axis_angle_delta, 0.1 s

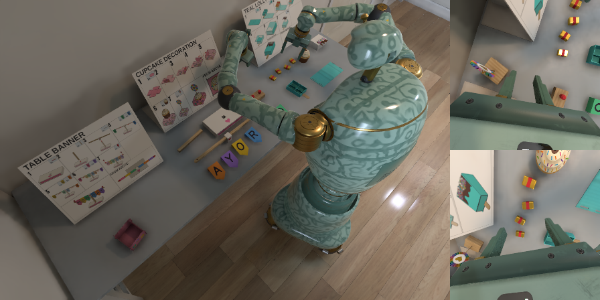R 590 -150 113, 10 13 -99, -79 -59 -16, 80. L 659 90 127, 20 -40 -90, -96 -28 -9, 36. Base. Camera -186 766 1096, 43 -28 -86, -55 -83 0

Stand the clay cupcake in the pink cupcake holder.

right position: 0.3 -5.1 0.5; rotation: -0.30 0.34 -0.89 9.3
left position: 2.3 0.6 1.3; rotation: -0.20 -0.10 0.97 15.4
base: 0.0 0.0 0.0
